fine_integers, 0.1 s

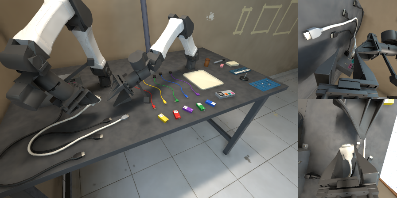R 297 -375 96, -7 48 -87, 91 39 15, 38. L 326 -312 80, 4 -90 -43, 5 -43 90, 45. Camera 772 -369 437, -70 34 -62, 42 91 3
29702,-37491,9629,-14761,-23344,-5503,3799,32598,-31194,7978,20168,763,25,4500

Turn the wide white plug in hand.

29705,-37483,9627,-14759,-23344,-5503,2799,32212,-31639,8462,19943,666,211,4500
